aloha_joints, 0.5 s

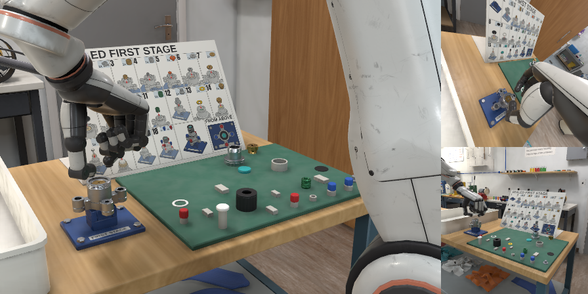R joints -18 11 106 -62 72 78, 617 46 107, 1 1 -100, 50 -87 0, 15, tips 25 41 155, 24 93 156, 9 62 105, -14 58 92, -30 55 84. Torso joints 448. Base. Camera -97 340 406, 75 -57 -32, -61 -79 0
[-0.307, 0.196, 1.842, -1.083, 1.254, 1.370, 0.11, 0.025, 0.041, 0.155, 0.024, 0.093, 0.156, 0.009, 0.062, 0.105, -0.014, 0.058, 0.092, -0.030, 0.055, 0.084, 0.448, 0.000, 0.000, 0.000]

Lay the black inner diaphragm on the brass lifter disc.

[-0.304, 0.176, 1.851, -1.081, 1.264, 1.355, 0.11, 0.025, 0.041, 0.155, 0.024, 0.093, 0.156, 0.009, 0.062, 0.105, -0.014, 0.057, 0.094, -0.030, 0.055, 0.084, 0.448, 0.000, 0.000, 0.000]
